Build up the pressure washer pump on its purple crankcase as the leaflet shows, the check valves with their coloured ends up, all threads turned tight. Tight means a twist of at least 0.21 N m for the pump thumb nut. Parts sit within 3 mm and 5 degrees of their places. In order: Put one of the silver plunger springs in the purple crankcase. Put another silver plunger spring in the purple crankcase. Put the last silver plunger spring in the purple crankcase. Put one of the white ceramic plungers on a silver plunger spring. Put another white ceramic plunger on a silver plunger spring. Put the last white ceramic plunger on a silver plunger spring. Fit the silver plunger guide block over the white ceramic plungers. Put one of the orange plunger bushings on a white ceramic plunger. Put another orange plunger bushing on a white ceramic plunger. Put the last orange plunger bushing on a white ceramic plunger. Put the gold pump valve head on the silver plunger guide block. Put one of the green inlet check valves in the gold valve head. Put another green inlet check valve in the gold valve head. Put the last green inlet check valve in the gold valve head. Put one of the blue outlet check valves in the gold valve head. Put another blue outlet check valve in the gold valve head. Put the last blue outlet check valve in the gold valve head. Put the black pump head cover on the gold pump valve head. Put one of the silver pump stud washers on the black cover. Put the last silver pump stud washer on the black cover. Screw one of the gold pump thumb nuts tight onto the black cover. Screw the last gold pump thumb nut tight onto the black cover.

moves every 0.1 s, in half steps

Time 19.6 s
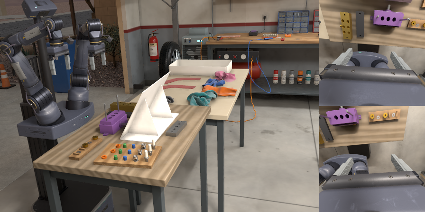C519 R373590660500600500465500406110e303557686 L408600718500600500466500406110e377556789

R498498503 L498498503500500500460
L502502515500500500460
L507508535500500500460
L515512560
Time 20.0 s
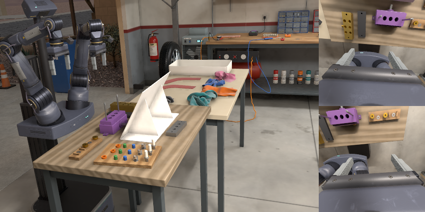C519 R373590660500600500465500406110e303557686 L410601723500600500465500406090e377556791

L524518584500500500460
L528522601500500500460
L529526608500500500464
L529526608
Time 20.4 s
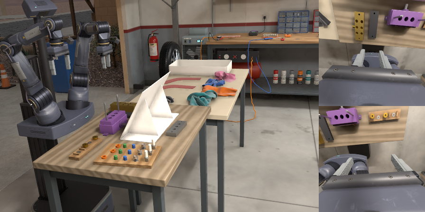C519 R373590660500600500465500406110e303557686 L416606744500600500465500406033e375555808

L530526609
L531528612
L532528610
L530528609
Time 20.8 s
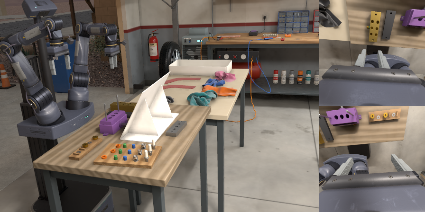C519 R373590660500600500465500406110e303557686 L423613768500600500465500406033e369556823

L532528610
L530528609
L530530606
L531532607
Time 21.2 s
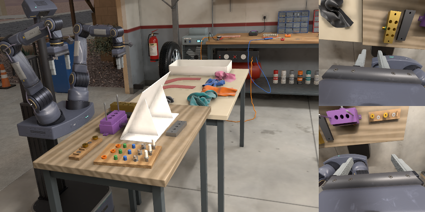C519 R373590660500600500465500406110e303557686 L430620792500600500465500406033e364558831

L532532610
L528530601
L523530586
L518526567
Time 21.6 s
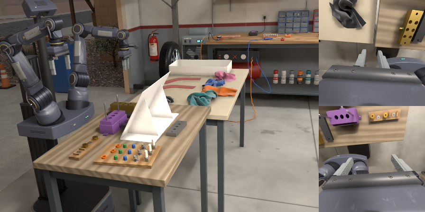C519 R373590660500600500465500406110e303557686 L436627813499600500465500406033e361558833

L513522545
L506514522
hold
hold
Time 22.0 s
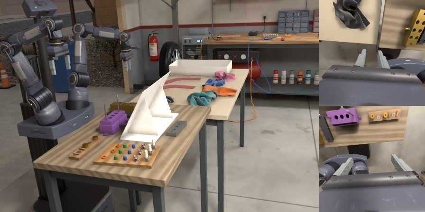C519 R373590660500600500465500406110e303557686 L438629817500600500465500406033e362558832

L498498499
hold
hold
L497498501
hold
L497498501
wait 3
B500497500
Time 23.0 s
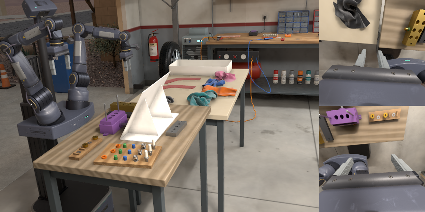C519 R373590660500600500465500406110e303557686 L437629817500600500465500406033e362558832

B499491501
B499484501
B499478501
B498473502
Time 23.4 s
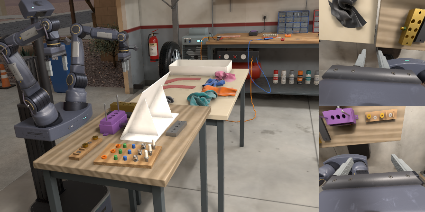C519 R370590653500600500466500406110e301557680 L434629811500600500466500406033e359558826

B498468503
B498463503
B497457503
B497452503
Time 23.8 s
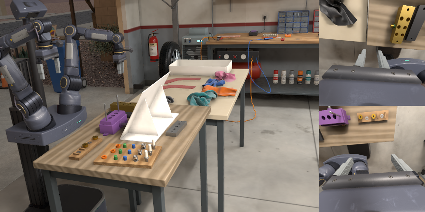C519 R364590638500600500467500406110e295557665 L427629796500600500467500406033e352558812

B497448503
B497443504
B496440505
B496437505
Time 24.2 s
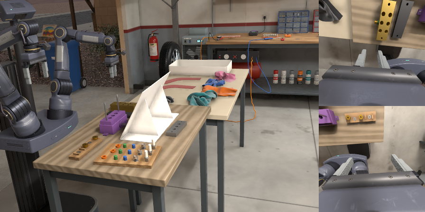C519 R356590616500600500468500405110e287557643 L416629775500600500468500405033e342558790

B496434504
B496430504
B496430505
B496427505
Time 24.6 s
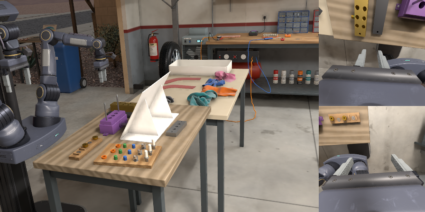C519 R346590588500600500469500405110e277557614 L404629748500600500469500405033e329558763

B496429505
B495428505
B495425506
B496428505
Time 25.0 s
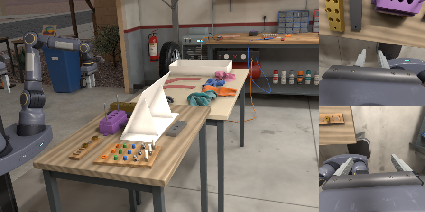C519 R335590559500600500471500404110e266557584 L391629719500600500471500404033e317558733

B496429505
B496430505
B495430505
B496435505
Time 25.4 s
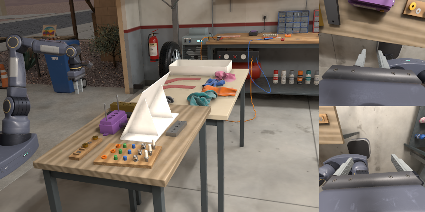C519 R326590531500600500472500404110e257557555 L380629692500600500472500404033e305558705

B496438504
B497442504
B497445504
B497449504
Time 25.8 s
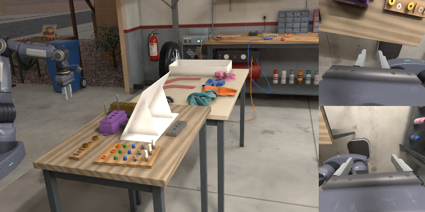C519 R319590508500600500473500404110e249557531 L371629670500600500473500404033e295558681

B497453503
B497459503
B498463502
B498469502
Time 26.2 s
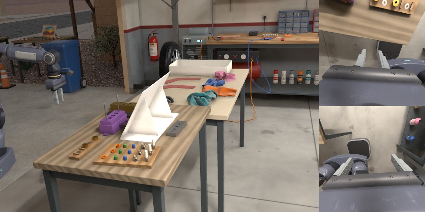C519 R314590491500600500474500403110e244557513 L365629654500600500474500403033e288558663

B498474502
B499480502
B499486501
B499493500
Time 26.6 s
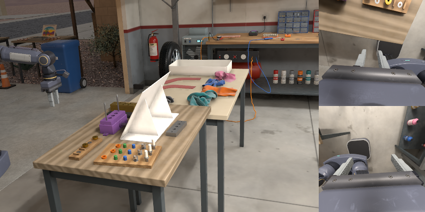C519 R312590484500600500474500403110e241557504 L362629646500600500475500403033e285558655

B501496501
B507492504
B514483509
B522473514
